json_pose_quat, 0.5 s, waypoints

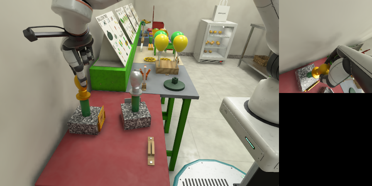R 760 -95 230, -11 -6 -99, 52 -85 0, 24, tips 21 36 176, 21 99 178, 9 64 89, -14 61 79, -31 59 72. Base. Camera 553 452 506, -3 -85 -52, -100 1 4
{"arm": {"position": [0.760, -0.095, 0.230], "rotation": [0.016, 0.961, 0.270, -0.060], "gripper": 0.024, "thumb": [0.021, 0.036, 0.176], "index": [0.021, 0.099, 0.178], "middle": [0.009, 0.064, 0.089], "ring": [-0.014, 0.061, 0.079], "little": [-0.031, 0.059, 0.072]}, "base": [0.000, 0.000, 0.000]}

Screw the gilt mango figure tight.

{"arm": {"rotation": [0.014, 0.977, 0.200, -0.067], "gripper": 0.007, "thumb": [0.023, 0.053, 0.172], "index": [0.023, 0.085, 0.175], "middle": [0.009, 0.063, 0.090], "little": [-0.030, 0.059, 0.072]}}
